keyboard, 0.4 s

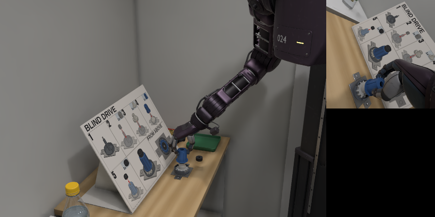R 51 590 1118, -6 98 18, -100 -5 -6, 25, tips 12 19 104, 20 54 105, 6 59 105, -8 35 48, -18 35 43. Base. Camera 674, -1 36 93, 100 2 0

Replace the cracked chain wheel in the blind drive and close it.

> f9 x15
